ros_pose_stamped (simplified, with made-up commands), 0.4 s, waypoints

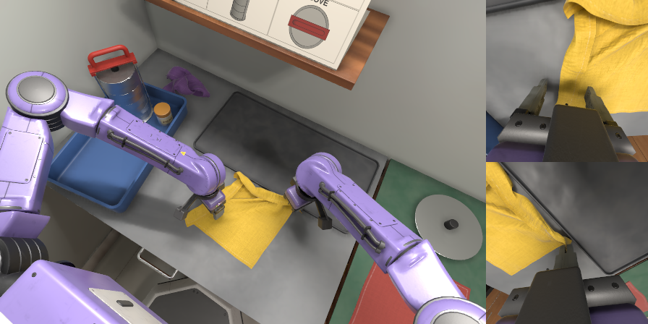R 524 -96 54, 0 0 -100, 87 -49 0, 2. L 401 117 17, 0 2 -100, -29 -96 -2, 75. Base. Camera 219 -79 798, 40 22 -89, 55 -84 4
right_pose: {position: {x: 0.5235, y: -0.0959, z: 0.0541}, orientation: {x: 0.862, y: 0.507, z: 0.001, w: 0.002}}
right_gripper: {position: 0.0019}
left_pose: {position: {x: 0.4014, y: 0.1173, z: 0.0167}, orientation: {x: -0.990, y: 0.144, z: 0.002, w: 0.009}}
left_gripper: {position: 0.0752}
base: {forward: 0.0000, left: 0.0000, turn_left: 0.000}

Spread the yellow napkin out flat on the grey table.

right_pose: {position: {x: 0.5234, y: -0.0959, z: 0.0544}, orientation: {x: 0.862, y: 0.507, z: 0.001, w: 0.002}}
right_gripper: {position: 0.0000}
left_pose: {position: {x: 0.3992, y: 0.1277, z: 0.0156}, orientation: {x: -0.990, y: 0.144, z: 0.002, w: 0.009}}
